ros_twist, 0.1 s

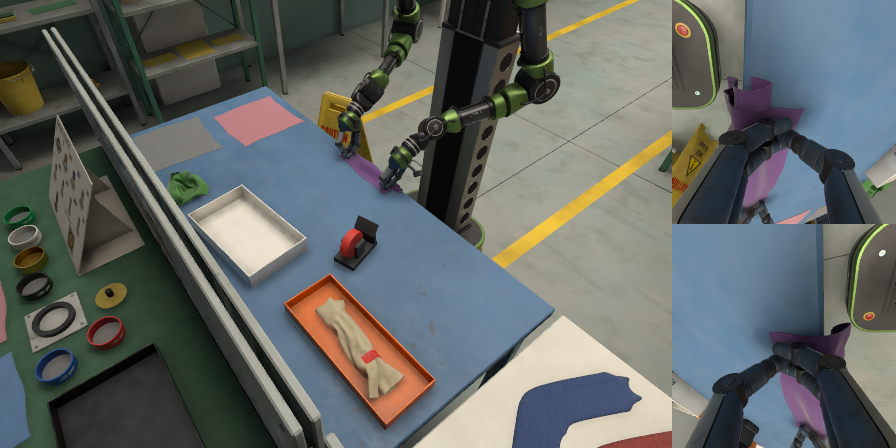R 384 -104 15, 35 23 -91, -94 12 -33, 0, tips 0 -2 143, 12 -3 143, -12 1 145. L 389 110 16, 36 -23 -91, 93 12 34, 0, tips 0 1 142, 12 1 143, -12 -1 145. Base. Camera 1140 888 944, -40 -57 -72, -80 60 -3

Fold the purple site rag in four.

right_twist: {linear: {x: 0.000, y: 0.000, z: 0.000}, angular: {x: 0.00, y: 0.00, z: 0.00}}
right_gripper: {position: 0.000}
right_thumb: {thumb_x: 0.000, thumb_y: 0.000, thumb_z: 0.000}
right_index: {index_x: 0.000, index_y: 0.000, index_z: 0.000}
right_middle: {middle_x: 0.000, middle_y: 0.000, middle_z: 0.000}
left_twist: {linear: {x: 0.000, y: 0.000, z: 0.000}, angular: {x: 0.00, y: 0.00, z: 0.00}}
left_gripper: {position: 0.000}
left_thumb: {thumb_x: 0.000, thumb_y: 0.000, thumb_z: 0.000}
left_index: {index_x: 0.000, index_y: 0.000, index_z: 0.000}
left_middle: {middle_x: 0.000, middle_y: 0.000, middle_z: 0.000}
cmd_vel: {linear: {x: 0.000, y: 0.000}, angular: {z: 0.00}}
